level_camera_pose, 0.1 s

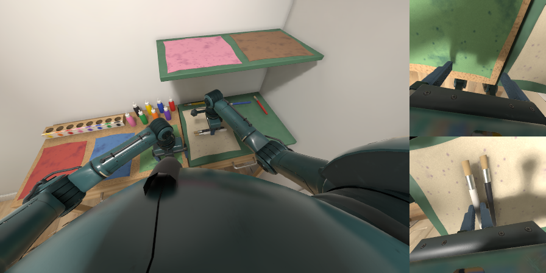R 37 561 438, 1 100 0, -21 0 98, 13. L -144 564 287, 0 100 0, 97 0 22, 110. Base. Head -13 54. Camera 1394, 0 81 59, 100 0 0
R509640360501600500479500598013 L464641322500600500597500522110 B500500500 E500500

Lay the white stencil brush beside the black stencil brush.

R509643359501600500478500598011
